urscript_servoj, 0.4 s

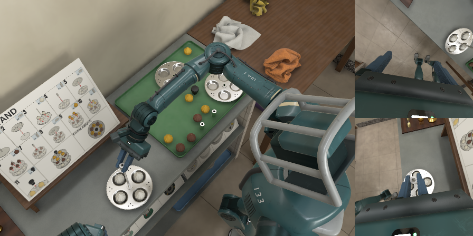R joints 98 28 -100 90 102 -45 -9, 544 12 219, 25 57 -78, 92 -39 1, 16. L joints 111 52 -96 86 103 -101 35, 495 308 303, 0 0 -100, 0 -100 0, 110. Torso joints 399. Base. Camera 232 401 1292, 15 -49 -86, -96 -28 -1
servoj([1.7184, 0.4951, -1.7505, 1.5794, 1.7808, -0.7909, -0.1488]) # right
rq_move(217) # right
servoj([1.9445, 0.9055, -1.6795, 1.5092, 1.7907, -1.7699, 0.6133]) # left
rq_move(0) # left
set_torso([0.399])
set_base([0.000, 0.000, 0.0000])

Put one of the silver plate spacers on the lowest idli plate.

servoj([1.7035, 0.4944, -1.7572, 1.5820, 1.7647, -0.7760, -0.1446]) # right
rq_move(254) # right
